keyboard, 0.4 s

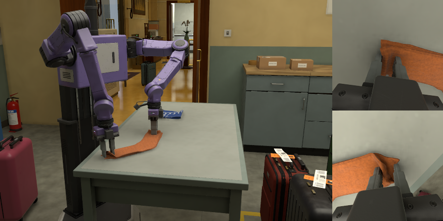R -247 523 1266, 4 100 2, -87 4 -49, 26. L -62 523 1550, 0 100 -4, -8 -4 -100, 25. Base. Camera 682, 0 26 97, 100 0 0

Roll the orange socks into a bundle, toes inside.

R> d12 w7 j1 x19 L> a1 f1 s13 i1 x18
